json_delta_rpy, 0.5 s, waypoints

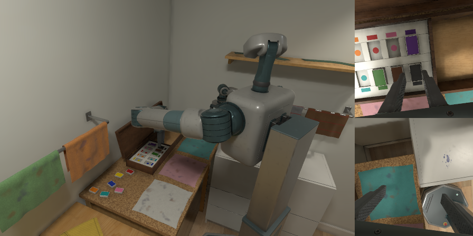R 484 -359 215, 0 0 -100, -99 -14 0, 128. L 672 32 90, 0 0 -100, 44 -90 0, 37. Base. Camera -319 782 910, 66 -60 -44, -65 -75 4

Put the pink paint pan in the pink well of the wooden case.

{"right": {"position": {"x": -0.2, "y": 0.6, "z": 0.3}, "rotation": {"roll": -0.1, "pitch": 0.0, "yaw": 0.0}}, "left": {"position": {"x": -77.4, "y": 183.0, "z": 15.9}, "rotation": {"roll": 3.5, "pitch": -6.0, "yaw": 5.6}, "grip": 0.32}, "base": {"forward": -0.1, "left": 0.1, "turn_left": 0.0}}
